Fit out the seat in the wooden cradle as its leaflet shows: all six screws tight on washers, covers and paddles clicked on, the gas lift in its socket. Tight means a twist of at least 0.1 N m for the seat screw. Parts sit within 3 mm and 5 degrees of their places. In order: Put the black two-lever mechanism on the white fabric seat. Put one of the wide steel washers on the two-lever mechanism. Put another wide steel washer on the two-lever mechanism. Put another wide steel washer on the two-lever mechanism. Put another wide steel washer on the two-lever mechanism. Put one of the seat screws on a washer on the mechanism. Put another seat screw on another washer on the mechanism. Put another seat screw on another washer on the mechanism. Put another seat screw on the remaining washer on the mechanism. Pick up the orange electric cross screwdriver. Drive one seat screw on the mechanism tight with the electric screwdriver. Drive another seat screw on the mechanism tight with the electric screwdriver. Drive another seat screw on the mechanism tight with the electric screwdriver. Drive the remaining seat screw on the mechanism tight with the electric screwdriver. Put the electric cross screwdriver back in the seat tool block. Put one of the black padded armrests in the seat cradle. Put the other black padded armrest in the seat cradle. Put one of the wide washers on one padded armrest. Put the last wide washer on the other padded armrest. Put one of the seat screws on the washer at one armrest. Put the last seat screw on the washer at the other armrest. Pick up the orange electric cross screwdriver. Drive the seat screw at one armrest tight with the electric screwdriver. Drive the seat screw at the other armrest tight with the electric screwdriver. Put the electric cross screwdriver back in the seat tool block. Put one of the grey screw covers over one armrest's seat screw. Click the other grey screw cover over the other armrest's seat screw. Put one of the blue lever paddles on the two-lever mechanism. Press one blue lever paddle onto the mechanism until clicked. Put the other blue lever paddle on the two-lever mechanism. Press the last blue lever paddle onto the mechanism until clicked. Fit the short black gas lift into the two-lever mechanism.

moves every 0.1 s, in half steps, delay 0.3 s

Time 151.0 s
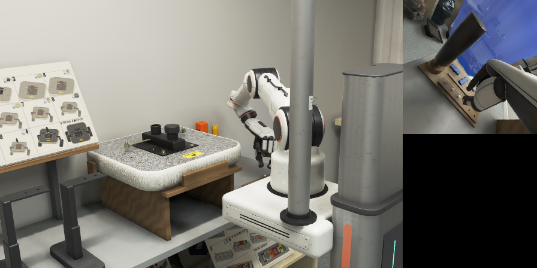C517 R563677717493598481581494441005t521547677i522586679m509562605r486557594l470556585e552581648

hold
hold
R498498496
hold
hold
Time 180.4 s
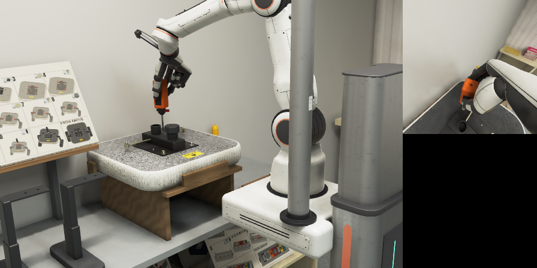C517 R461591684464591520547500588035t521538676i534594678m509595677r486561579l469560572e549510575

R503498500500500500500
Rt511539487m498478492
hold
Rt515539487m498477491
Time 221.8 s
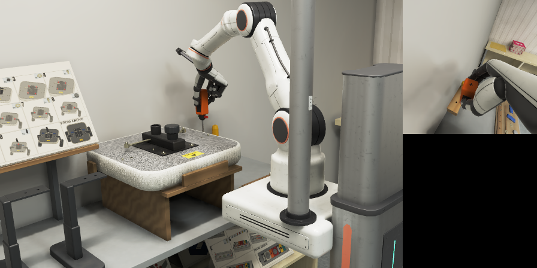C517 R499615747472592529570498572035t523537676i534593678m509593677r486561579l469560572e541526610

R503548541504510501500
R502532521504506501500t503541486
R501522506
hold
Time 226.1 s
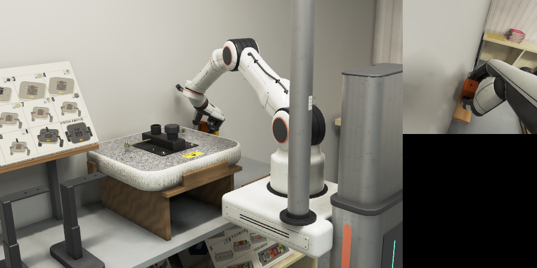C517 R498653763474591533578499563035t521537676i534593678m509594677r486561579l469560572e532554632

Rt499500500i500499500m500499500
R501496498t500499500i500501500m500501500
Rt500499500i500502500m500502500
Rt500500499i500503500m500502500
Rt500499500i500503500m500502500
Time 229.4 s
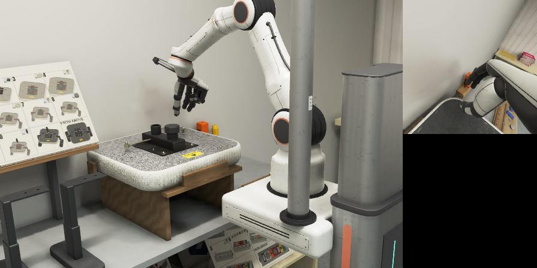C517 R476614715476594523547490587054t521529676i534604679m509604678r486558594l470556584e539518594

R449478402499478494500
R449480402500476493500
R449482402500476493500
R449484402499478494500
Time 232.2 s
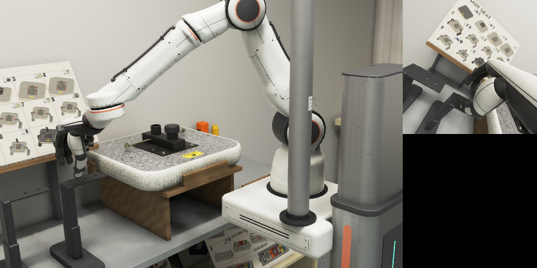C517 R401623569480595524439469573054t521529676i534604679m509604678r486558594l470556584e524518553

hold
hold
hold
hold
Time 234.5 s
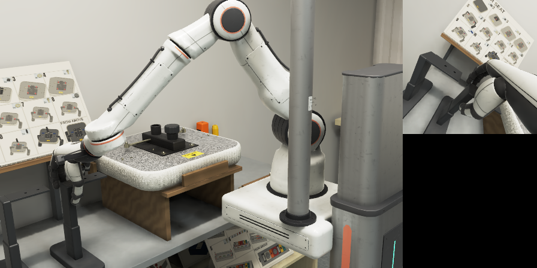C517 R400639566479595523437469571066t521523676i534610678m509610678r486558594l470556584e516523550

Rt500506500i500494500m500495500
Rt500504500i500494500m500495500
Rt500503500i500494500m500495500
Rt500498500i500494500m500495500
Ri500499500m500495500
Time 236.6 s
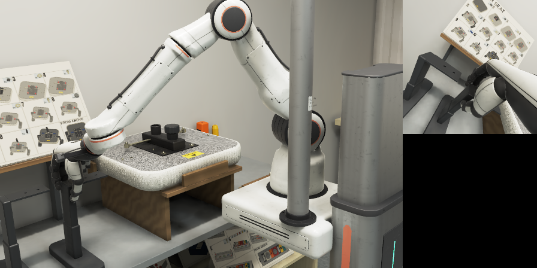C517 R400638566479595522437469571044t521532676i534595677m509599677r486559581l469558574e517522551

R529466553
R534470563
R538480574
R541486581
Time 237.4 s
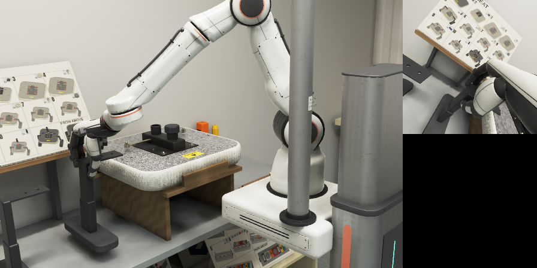C517 R410628588479595522436469571045t521531676i535597677m508598677r486560580l469559573e531515560

R525512547
R520512537i496481495m500483494r499501500
R514508525
R510506514
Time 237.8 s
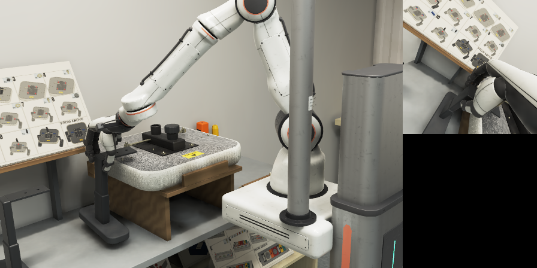C517 R418630604479595522437470571044t522532676i535597677m508598677r486560580l469559573e535513564

R507504505
R506504502
R504500501
hold
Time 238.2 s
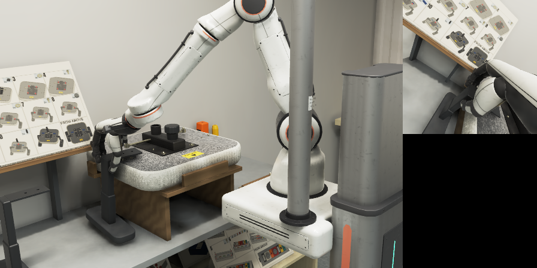C517 R420634610479595522437469571044t522532676i534597678m508598677r485561580l469559573e534513566

hold
hold
hold
hold
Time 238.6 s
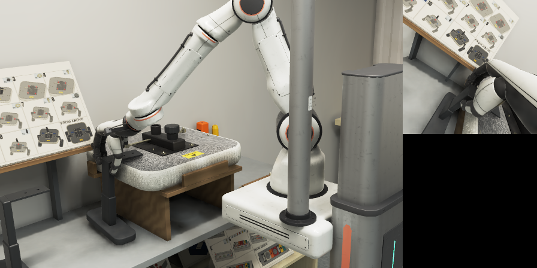C517 R421635610479595522437469571044t522532676i534597678m508598677r485561580l469559573e534514566

hold
hold
R503494500498498499500
R504496498498494499500
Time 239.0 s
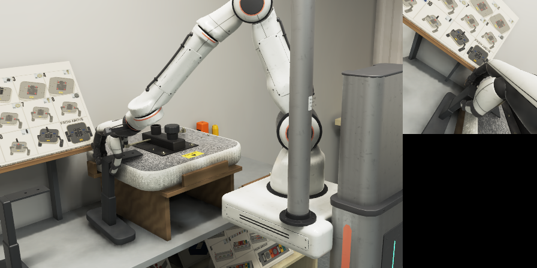C517 R421635610479595522437469571044t522532676i534597678m508598677r485561580l469559573e534514566

R506498499496492499500
R506500499496492499500
R503500500
R503500500t502540488
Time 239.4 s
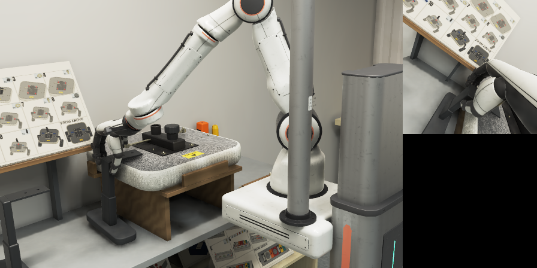C517 R420635610479596521435471570044t522532676i534597678m508598677r485561580l469559573e534513566

R503502500
R503502500
hold
hold
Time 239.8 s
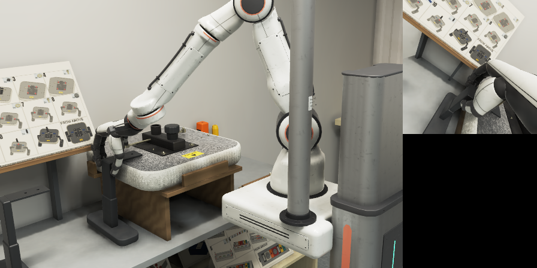C517 R421636610479596518433472568044t521532676i534597678m508598677r485561580l469559573e535513567

R503498500
R503494500
R503492500
R503490502
R503488502
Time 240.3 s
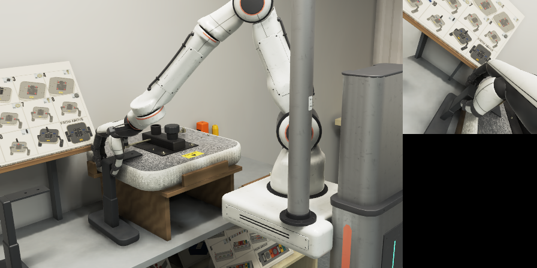C517 R421636610480596518433472569044t521533676i534598678m508598677r485561580l469559573e535513567

R502490501499500502500
hold
hold
R499496502496502495500
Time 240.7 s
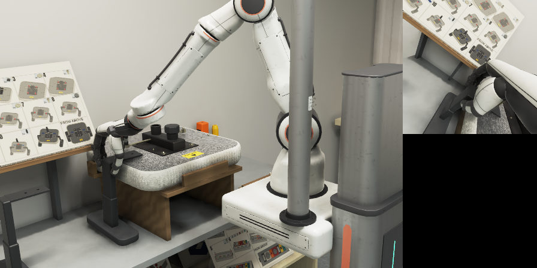C517 R421636610480596518433473569044t521532676i534597678m508598677r485561580l469559573e535513567

R496496502491502491500
R498496499492500494500
hold
hold
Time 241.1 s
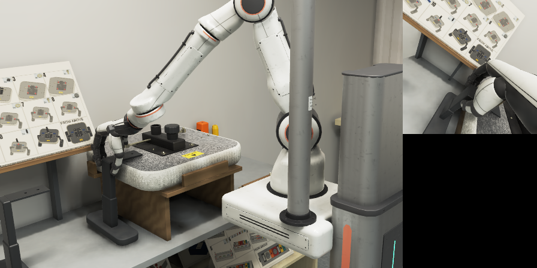C517 R420636610481597517433475569044t521532676i534597678m508598677r485561580l469559573e535513567

R504494498
R506494499
hold
R504494501
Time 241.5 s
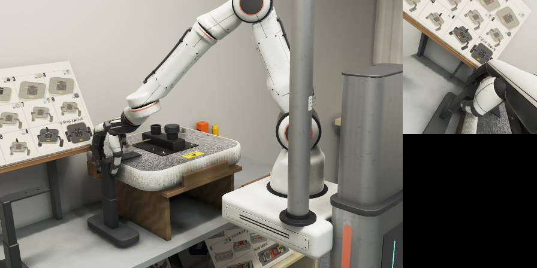C517 R420636610484598513432479570044t521532676i534597678m508598677r485561580l469559573e534514568

R503496502
hold
R502494501
hold
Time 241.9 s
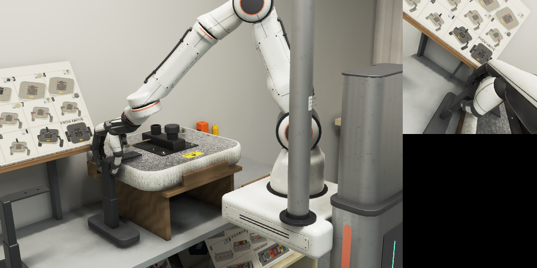C517 R420636610484598513432479570044t521532676i534597678m508598677r485561580l469559573e535513568

hold
R504496498t503540487m500484495
hold
hold
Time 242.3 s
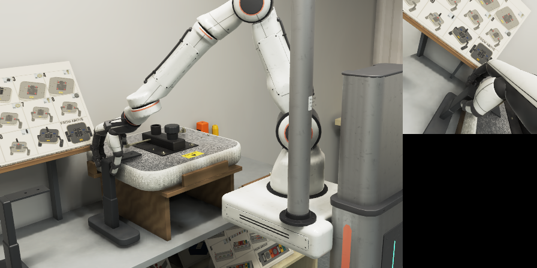C517 R420636610484598513432479570044t521532676i534597678m508598677r485561580l469559573e535513568

R503494500
hold
R501496498
R501498498499502502500
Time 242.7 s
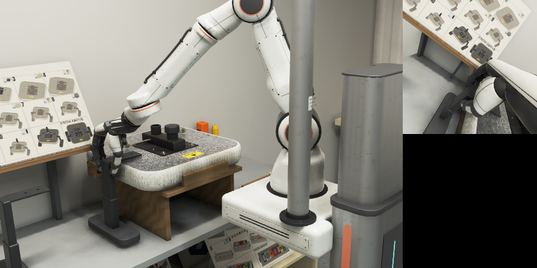C517 R420636610484598513432479570044t521533676i534597678m508598677r485561580l469559573e535513568

hold
R504496498
R506494499
R507494500
R506494502
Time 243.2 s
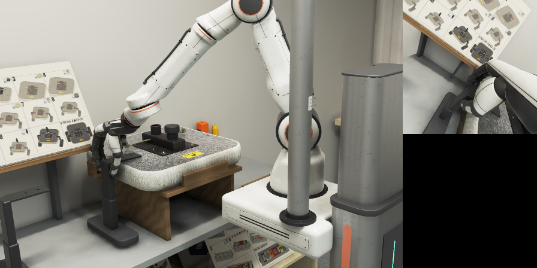C517 R420636610483598513433479571044t521533676i534597678m508598678r485561580l469559573e534514568

R505494503
R504494505
R502494504
R502494501
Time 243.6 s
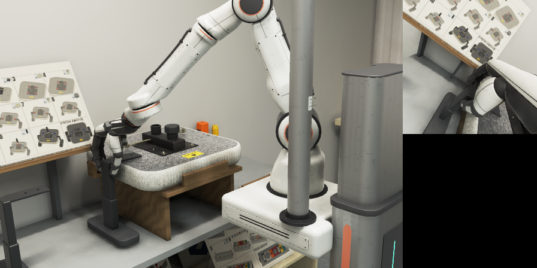C517 R420636610483598513433479571044t521533676i534597678m508598678r485561580l469559573e534514568

hold
R503494500
R504494498
hold
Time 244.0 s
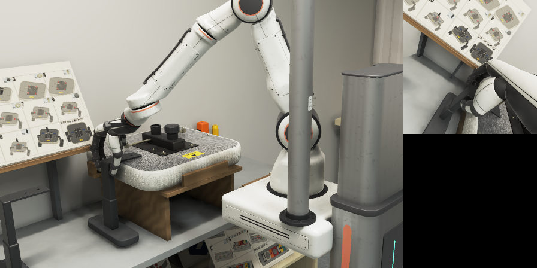C517 R420636610483598513433479571044t521532676i534597678m508598678r485561580l469559573e534514568

hold
hold
R503496500501500498500
R504498498502498497500
R504498498
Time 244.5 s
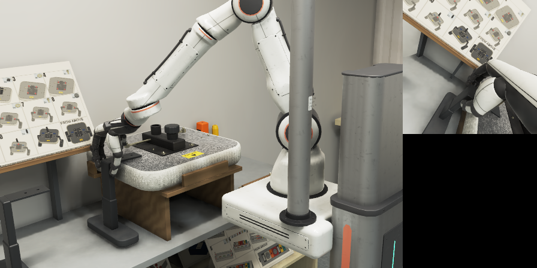C517 R420636610483598513433479571044t521532676i534597678m508598678r485561580l469559573e534514568

R503500500
R503500500
R504500501
R504500501
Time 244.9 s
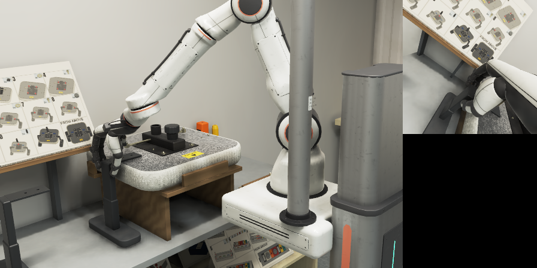C517 R420637610485598514432479570044t521533676i534597678m508598678r485561580l469559573e533514568

hold
R503498500
hold
hold
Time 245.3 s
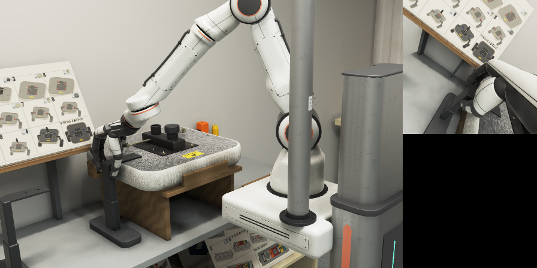C517 R420638610485598514432479570044t521533676i534597678m508598678r485561580l469559573e533514568

R503494500
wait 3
R503500500t501525494i498488497m500490497
Rt500504500i500498500m500498500
R503502500t500499500i500501500m500501500
Rt500499500i500501500m500501500
Rt500499500i500502500m500502500
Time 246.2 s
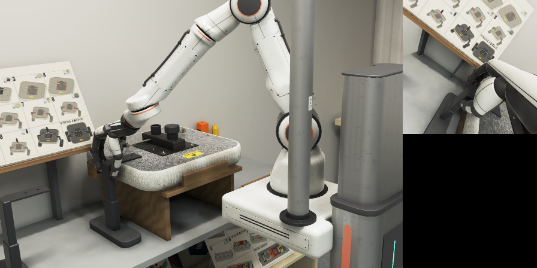C517 R420638610485598514432479570044t521532676i534598678m508598678r485561580l469559573e533514568

Rt500498500i500502500m500502500
Rt501493500i500508500m500507500r501499502l500498503
Rt501492500i500509500m500509500r502495505l500497504
Rt501495500m501506500r501497508l500497508
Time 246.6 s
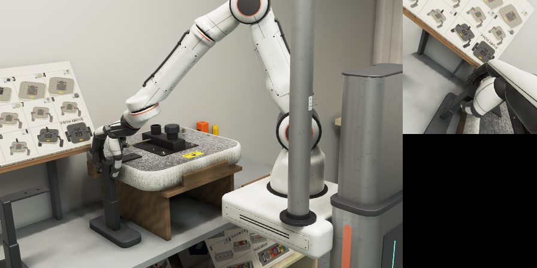C517 R420638610485598514432479570050t520529677i534601678m508601678r485561580l469559573e532514568

Rt500499500i500502500r500499505
Rr499500504l501500504
Rt500501500r499500503l501500502
Rm500501500l501500502
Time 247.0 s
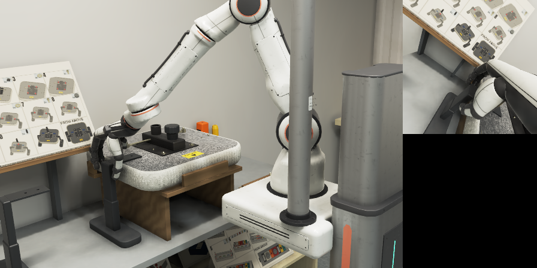C517 R420639610485598514432479570065t521523677i534609678m509609678r487557586l469556579e533514568

Rr500500503l501500502
Rr500500503l501500502
Rr500500503
R504492501r500500502
R506482499
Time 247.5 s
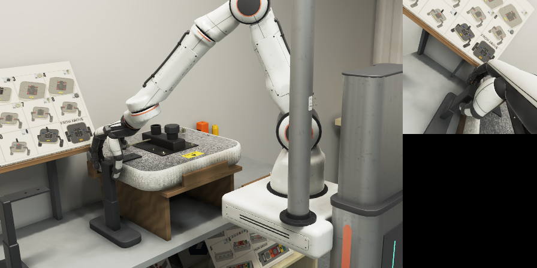C517 R420639610485598514432479570064t521524677i534609678m509609678r486557592l470556584e532514568

R507468497
R510450493
R506444487
R495456479
R477472467
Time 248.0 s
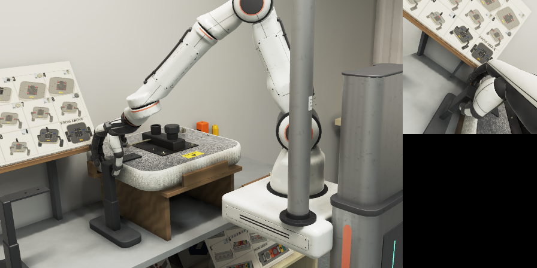C517 R421635610484598514432479570064t521524677i534609678m509609678r486557593l470556584e535513567

R456482449
R440486433
R431488424495502497500
R425488422493504493500
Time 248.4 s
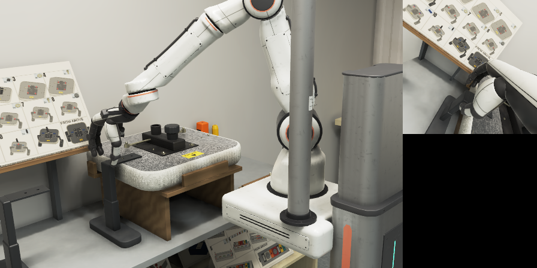C517 R418625603484598514432479570064t521524677i534609678m509610678r486557593l470556584e538512565

R425490422493504493500
R425490422490502493500
R425490422490502493500
R422492423490504493500
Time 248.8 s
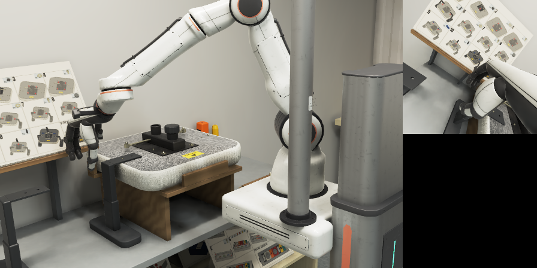C517 R405623588488599512433483572064t521524677i534609678m509610678r486557593l470556584e529516562

R425494422490504493500
R425496422490502493500
R428498422493502495500
R432500422496502499500
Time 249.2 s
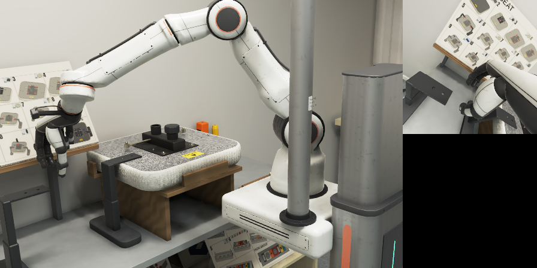C517 R386622568496600504435494576064t521524677i534609678m509610678r486557593l470556584e509528555

R437500426
R450500440
R466500458
R482498477
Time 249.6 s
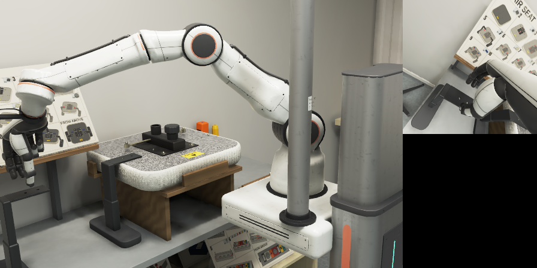C517 R371622550501600500436500577064t521524677i534609678m509610678r486557593l470556584e495544548

hold
hold
hold
R502498501
